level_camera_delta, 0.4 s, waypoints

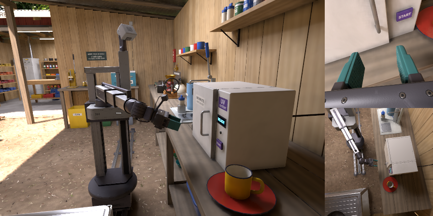R 61 264 800, 93 36 -8, -9 0 -100, 55. Base. Camera 423, -1 23 97, 100 2 0

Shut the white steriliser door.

R492501500500500500500 B500500500
